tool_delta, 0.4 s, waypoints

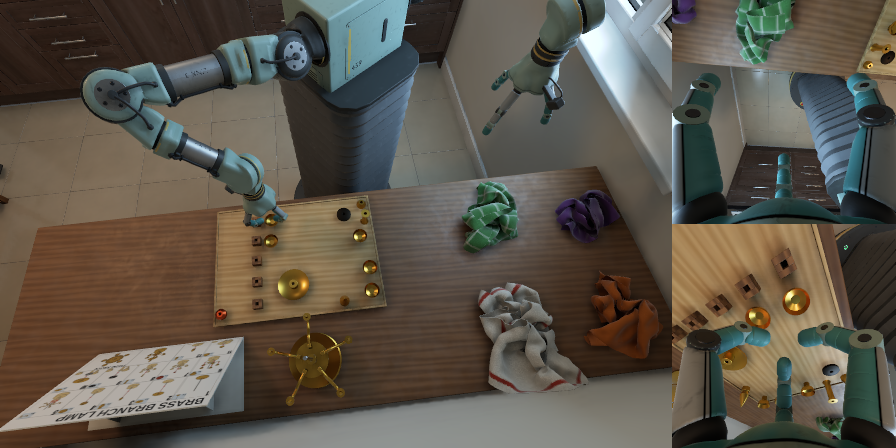R -222 888 407, 4 100 -2, 79 -2 62, 34, tips 0 -25 133, 22 13 132, -22 13 132. L 401 613 553, 0 100 0, -75 0 -66, 142, tips 0 82 147, 71 -41 147, -71 -41 147. Base. Camera 1010, -2 92 39, 100 2 0

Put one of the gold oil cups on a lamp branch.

R530506563502505496501t500500500i501501500m500500500 L500501500500500500500
